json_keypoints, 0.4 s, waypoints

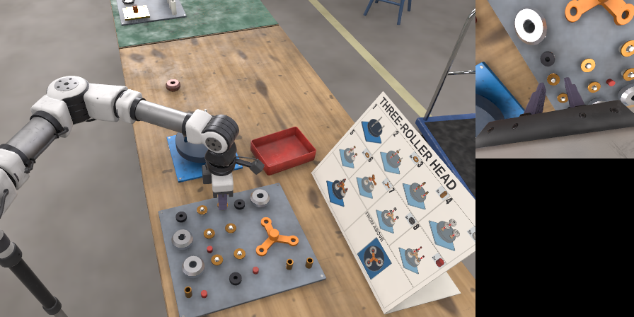R 681 237 46, -1 1 -100, 8 -100 -1, 37. Base. Camera 706 -386 842, 2 69 -72, 100 -2 1
{"arm": {"points": [681.9, 236.5, 165.9, 678.8, 265.9, 46.1, 683.4, 208.7, 45.7]}, "base": [0.0, 0.0, 0.000]}

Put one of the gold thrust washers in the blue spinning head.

{"arm": {"points": [682.0, 241.1, 143.6, 679.9, 269.5, 23.5, 684.5, 212.2, 23.6]}, "base": [0.0, -0.1, 0.000]}
